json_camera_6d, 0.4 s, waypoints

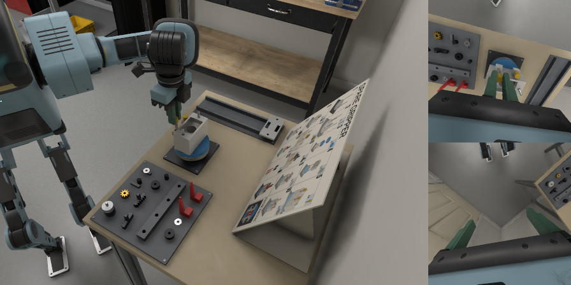R -507 38 445, -3 68 74, 88 -33 34, 110. L -106 -68 818, -3 68 74, 48 -64 60, 12. Base. Camera 1554, 3 -68 -74
{"right": {"position": [-0.507, 0.038, 0.445], "rotation": [-0.470, -0.659, 0.587, 0.882, -0.331, 0.336], "gripper": 0.110}, "left": {"position": [-0.106, -0.068, 0.818], "rotation": [-0.875, -0.372, 0.309, 0.483, -0.636, 0.602], "gripper": 0.012}, "base": [0.000, 0.000, 0.000]}

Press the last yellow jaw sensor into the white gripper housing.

{"right": {"position": [-0.507, 0.038, 0.445], "rotation": [-0.471, -0.659, 0.587, 0.882, -0.331, 0.336], "gripper": 0.110}, "left": {"position": [-0.108, -0.065, 0.818], "rotation": [-0.875, -0.378, 0.304, 0.483, -0.634, 0.604], "gripper": 0.006}, "base": [0.000, 0.000, 0.000]}
